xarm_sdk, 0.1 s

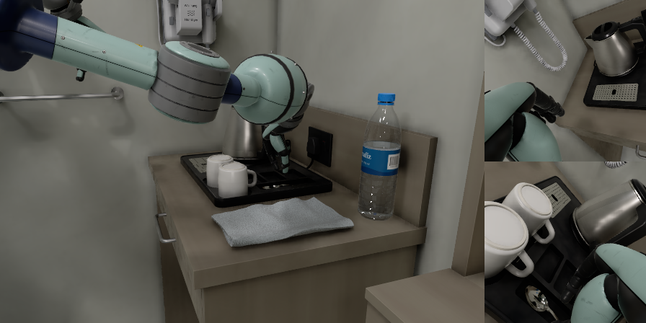R 634 -487 873, 14 -16 -98, 66 75 -3, 13, tips 15 27 124, 16 67 126, 6 44 73, -10 40 66. L 483 -83 1092, 0 0 -100, -100 0 0, 96, tips 15 12 123, 21 -106 124, 4 -106 125, -13 -107 122. Camera -190 -787 1135, 86 42 -27, 44 -90 0
right.set_servo_cartesian([634.4, -487.2, 872.8, -178.2, 12.2, 138.8])
right.set_gripper_position(119)
right.move_thumb(15.2, 26.8, 124.3)
right.move_index(15.5, 66.7, 125.5)
right.move_middle(6.5, 43.7, 73.4)
right.move_ring(-10.1, 40.5, 65.9)
left.set_servo_cartesian([483.0, -83.4, 1091.9, -180.0, 0.0, -89.9])
left.set_gripper_position(850)
left.move_thumb(15.0, 12.0, 123.1)
left.move_index(21.1, -105.6, 124.2)
left.move_middle(4.0, -106.2, 125.3)
left.move_ring(-12.6, -106.9, 121.5)

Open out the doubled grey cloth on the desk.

right.set_servo_cartesian([599.5, -501.2, 888.6, -177.9, 7.1, 150.5])
right.set_gripper_position(155)
right.move_thumb(15.3, 23.9, 124.3)
right.move_index(15.4, 69.5, 125.4)
right.move_middle(6.4, 43.7, 74.0)
right.move_ring(-10.0, 40.5, 65.5)
left.set_servo_cartesian([482.4, -83.9, 1092.3, -179.9, 0.0, -89.9])
